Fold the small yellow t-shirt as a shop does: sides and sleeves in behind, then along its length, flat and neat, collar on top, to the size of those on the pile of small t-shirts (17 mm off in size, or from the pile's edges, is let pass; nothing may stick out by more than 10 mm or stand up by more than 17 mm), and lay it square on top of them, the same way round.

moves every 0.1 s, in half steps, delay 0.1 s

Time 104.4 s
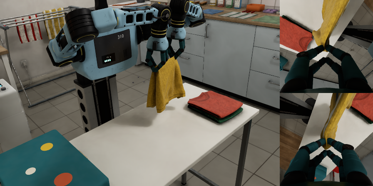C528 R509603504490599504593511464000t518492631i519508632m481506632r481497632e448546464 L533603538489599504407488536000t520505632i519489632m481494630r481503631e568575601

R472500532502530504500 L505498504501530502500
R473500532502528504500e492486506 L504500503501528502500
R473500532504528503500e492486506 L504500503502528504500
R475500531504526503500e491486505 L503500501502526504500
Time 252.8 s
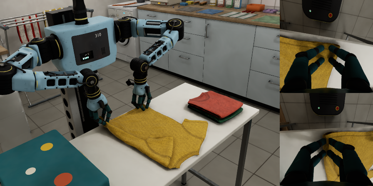C528 R447659493513599511575483564000t518494632i519509632m481508633r481492632e371586458 L492667532500600500563500577009t519513631i519487631m481488631r481513631e540587586

R476506483504500495500
R481506485e465496507 Lr500500501
R487504491
R494502496502500499500
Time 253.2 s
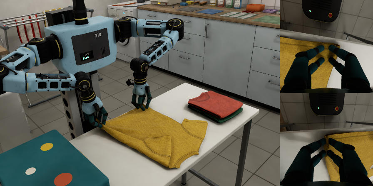C528 R444660490516598513574480564000t518494632i519509632m481508633r481492632e365586460 L492667532500600500564500577009t519513631i519487631m481488631r481513631e540587586

Lt499500500
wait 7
Lr500500499
hold
Li500500499
hold
hold
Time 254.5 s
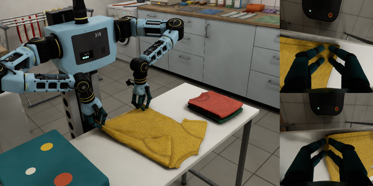C528 R444660490516598514574479564000t518494632i519509632m481508633r481492632e365586460 L492667532500600500563500577009t518512631i519487630m481488631r481513630e540587586

R502494504496500502500 Lt500501500i500500501
R505490506496500505500 Li500500501m500500501r500500501
R512484510492500506500
R515484512491500509500
R517484516490500512500
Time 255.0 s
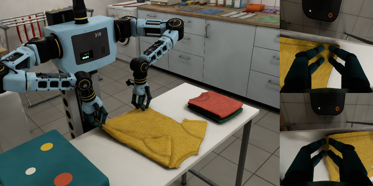C528 R444659490513599511575483564000t518494632i519509632m481508633r481492632e369585459 L492667532500600500563500577009t518513631i519487631m481488631r481513631e540587586

R520486517489500514500 Lm500499500r500499500
R523488520486500516500
R524490521485500519500
R524492521481500521500
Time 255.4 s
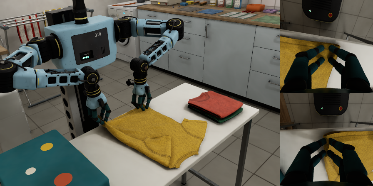C528 R448657493505600504576493565000t518494632i519509632m481508633r481492632e380583457 L492667532500600500563500577009t518513631i519487631m481488631r481512631e540587586

R525496523481500521500
R527500522481500521500
R526506525481500521500 Lt500500501
R525510523481500521500
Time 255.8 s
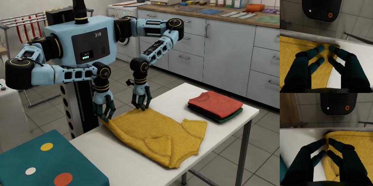C528 R452656496493600494576509565000t518494632i519509632m481508633r481492632e396582458 L492667532500600500563500577009t518513631i519487631m481487631r481512631e540587586

R523516522483500520500e591498525
R519518520486500516500
R516520519488500513500 Lr500501500
R514520515489500510500
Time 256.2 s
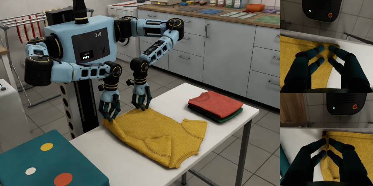C528 R455659499482597485574523563000t518494632i519509632m481508632r481492632e410582462 L492667532500600500563500577009t518512631i519487631m481487631r481512631e540586586

R511522512492500506500
R507522510494500505500i500454459
R506522508496500505500
hold
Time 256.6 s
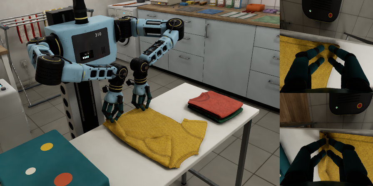C528 R457663501478596481573529562000t518494632i519509632m481508632r481492632e415585465 L492667532500600500563500577009t518512631i519487631m481487631r481512631e540586586

hold
hold
R498500501 Lt501501500
Lr500501501
hold
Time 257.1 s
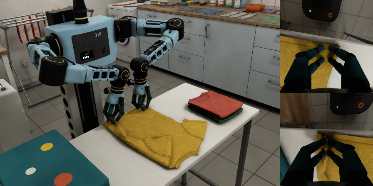C528 R458664501477595480573530562000t518494632i519509632m481508632r481492632e416585465 L492667532500600500564500577009t519513631i519487631m481487631r481512631e540586586

Lt500501500
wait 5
Lt499501500
hold
Lr500502500
hold
Lm500500501
hold
hold
Lt501500500r500501500
Lm500499500
hold
Lt500499501
hold
Lm500499500
Lr500500501
hold
hold
Lt500500499
hold
hold
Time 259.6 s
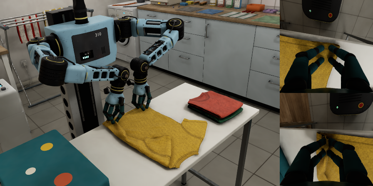C528 R458664501477595480573531562000t518494632i519509632m481508632r481492632e416585465 L492667532500600500564500577009t519512631i519487631m481487631r481513631e540586586

hold
hold
Li500499500
hold
Lr500500499
Lt500501501
hold
hold
Lt499501500
hold
Lm500500499
hold
Lr500500501
Lt501500500
Lm500500501
Li500500501
hold
hold
Lt500500501
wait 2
Li500499500
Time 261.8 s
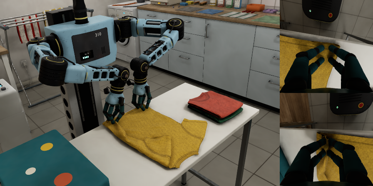C528 R458664501477595480573531562000t518494632i519509632m481508632r481492632e416585465 L492667532500600500564500577009t519513632i519487632m481487631r481513631e540586586

L500498500500498500500t500509500i500492500m500492500r500508500
L502490499500494500500t500515499i500485499m500486499r500515499
L504480495500490500500t500517499i500483499m500485499r500517499
L507468492499484498500t500511499i500490499m500492500r500510500
L510462488499480498500t500501500i500498500m500498500r500502500
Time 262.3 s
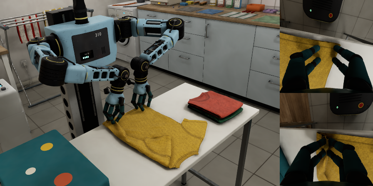C528 R458664501477595480573531562000t518494632i519509632m481508632r481492632e416585465 L493665531500600500560500580040t519529631i519473631m481474631r481527631e540585586

L512458483500478500500t500496500i500502500r500498500
L515458477500476500500r500497500
L520458469500474500500i500502500e495478491
Re501498502 L526460462500472500500
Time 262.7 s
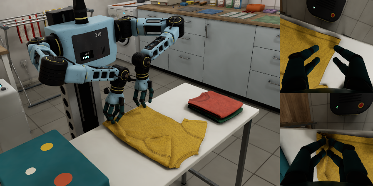C528 R458664501477595480573531562000t518494632i519509632m481508632r481492632e416585465 L496658528500600500549500587034t519525631i519475631m481475631r481525631e540583586

L530462453500470500500e493482481
L534464444500470500500e493486477
L540470437500468500500
L542474429500468500500
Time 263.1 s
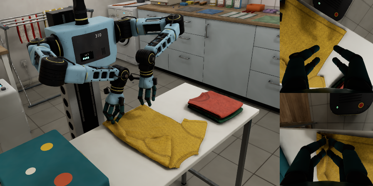C528 R458664501477595480573531562000t518494632i519509632m481508632r481492632e416585465 L502652519500600500533500594033t519525631i519475631m481475631r481525631e539580583

L544480424499470498500
L546484418497470499500
L548488417497472499500
L548494417497474499500
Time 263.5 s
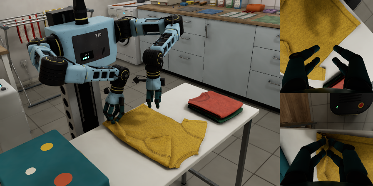C528 R458664501477595480573531562000t518494632i519509632m481508632r481492632e416585465 L509649506500600501516500599033t519525631i519475631m481475631r481525631e537580576

L546498418499476498500
L543500422499478498500e469504444
L541502430499480498500
L534502443497484499500
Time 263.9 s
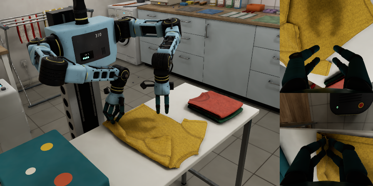C528 R458664501477595480573531562000t518494631i519509632m481508632r481492633e416585465 L517649493499600501503499600033t519525631i519475631m481475631r481525631e532581567

L519502463
hold
L503500496
hold
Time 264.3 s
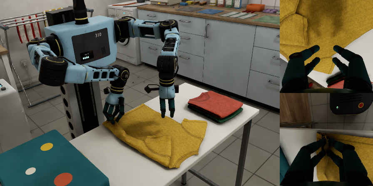C528 R458664501477595480573531562000t518494631i519509632m481508632r481492633e416585465 L520650488499600500499500600033t519525631i519475631m481475631r481525631e530582563

L501500502499500498500
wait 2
L498498501
R501500502500498500500 B500501497
B500503494
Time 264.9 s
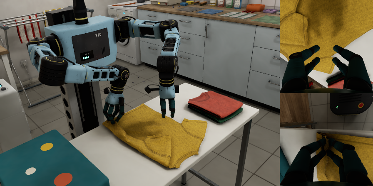C528 R458664501477595480573531562000t518494631i519509632m481508632r481492633e416585465 L520650488500600500499500600033t519525631i519475631m481475631r481525631e530582563

R503500501498496501500 B499504491
R505498502498494501500 B499505489
R507498501500492500500 B499506486
R509498500500492500500 B500508483
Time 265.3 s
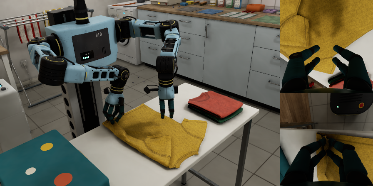C528 R457664501476595480573531561000t518494631i519509632m481508632r481492633e415585467 L518650487500600500502500600033t519525631i519475631m481475631r481525631e531582561

R511500499500490500500 B499509481
R513500498500490500500 B499509479
R513500500500488500500 B499509478
R512498501500488500500 B499510477
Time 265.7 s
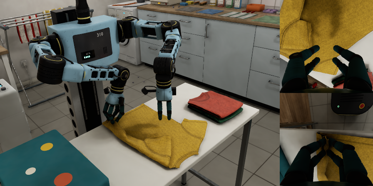C528 R457664501476595480573531561000t518494631i519509632m481508632r481492633e412585471 L516650484500600500508500600033t519525631i519475631m481475631r481525631e532582557

R513500500500488500500 B499510477
R513498500500488500500 B499511476
R513500500499488498500 B499511477
R513500500499488498500 B499510477
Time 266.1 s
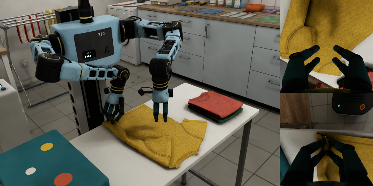C528 R457664502476595480573531561000t518494631i519509632m481508632r481492633e410585476 L512650480500600500515500599033t519525631i519475631m481475631r481525631e534582552

R513498500499488498500 B499509479
R511498499500488500500 B499509480
R509498500500490500500 B499508482
R509500500500492500500 B500507484
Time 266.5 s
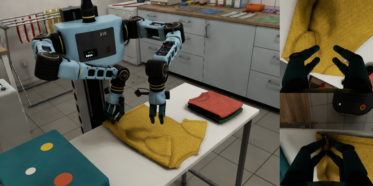C528 R458664502477595480573531561000t518494631i519509632m481508632r481492633e407585479 L509650477500600500521500598033t519525631i519475631m481475631r481525631e535582548

R506500499500494500500 B500506487
R504500500500494500500 B499504489
R503500501 B499503492
R501498502
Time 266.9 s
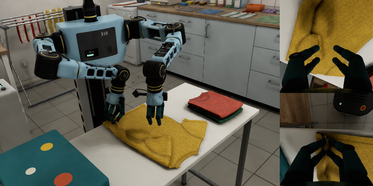C528 R458664501476595480573531562000t518494631i519509632m481508632r481492633e406585481 L506650476500600500524500597033t519525631i519475631m481475631r481525631e535582546

R501498502500498500500 B500501499
hold
hold
hold
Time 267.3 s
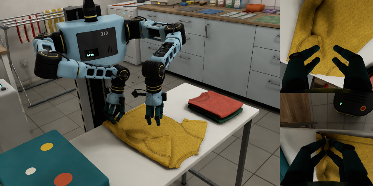C528 R458664502476595480572531562000t518494631i519509632m481508632r481492633e407585482 L506650476500600500525500597033t519525631i519475631m481475631r481525631e535582546

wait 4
R499500503503500496500t501532477i500455461m500455460r500546459
R502500504507500492500t501519487i500468477m500469477r500532476
R503500505510500488500t501497497i500495494m500497494r500504494
R503500505511500486500t501484500i500513499m500514499r500486499
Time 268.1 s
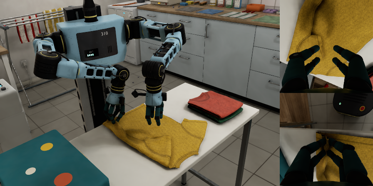C528 R458664502479596482573528563000t518494631i519509632m481508632r481492632e405585481 L506650476500600500525500597033t519525631i519475631m481475631r481525631e535582546

R502500504511500486500t500482500i500516499m500517499r500484499
R502500504511500486500t500483501i500517501m500518500r500482500
R505500504512500487500t500493500i500508501m500509500r500491500
R505500504512500487500t500499500m500502500r500498500
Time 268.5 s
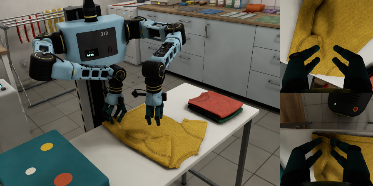C528 R459664503486598488575518564032t519475631i519523631m481524631r481477631e400586480 L506650476500600500525500597033t519525631i519475631m481475631r481525631e535582546

R503500505512500487500t500502500i500499500
R503500505511500486500i500499500
R507500510510500488500t500508498i500487496m500488497r500512497
R511500512510500488500t500517494i500472489m500474490r500526489
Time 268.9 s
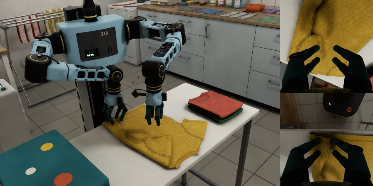C528 R460665503494600494576509565031t519477631i519524631m481524631r481477631e396587479 L506650476500600500525500597033t519525631i519475631m481475631r481525631e535582546

R514500515508500489500t500521492i500467485m500468486r500532485
R517500516508500489500t500494503i500509503m500508503r500492503
R517500516509500491500t500487505i500520507
R517502516509500491500t500485505i500524507r500483506
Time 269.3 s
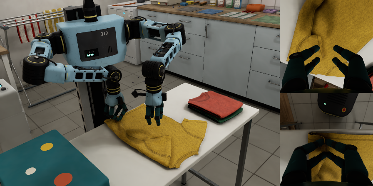C528 R463665506499600499576501565007t519485629i519509627m481509627r481491627e395589479 L506650476500600500525500597033t519525631i519475631m481475631r481525631e535582546

R511504512t500494501i500512502
R506506508t500499500i500503500
R503508505t500502499i500498499
R503510505
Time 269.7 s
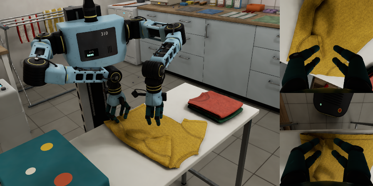C528 R465665507502600502576497565033t519476631i519525631m481522631r481478631e395590479 L506650476500600500525500597033t519525631i519475631m481475631r481525631e535582546

hold
Ri500499500
hold
hold
